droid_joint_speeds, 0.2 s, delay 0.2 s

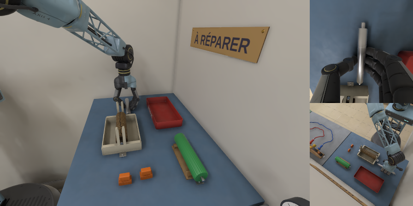R joints 21 62 62 96 -63 62 61, 731 228 23, 1 1 -100, 100 3 1, 18, tips 0 -22 175, 30 20 178, 0 20 178, -30 19 178. Torso joints 482. Camera 735 -490 405, 19 87 -46, 98 -20 2

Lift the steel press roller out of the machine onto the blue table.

[0.00, 0.00, 0.00, 0.00, 0.00, 0.00, 0.00, 0.86, 0.000, 0.000, 0.000, 0.000, 0.009, 0.002, 0.000, 0.005, 0.002, 0.000, 0.000, 0.000, 0.000]
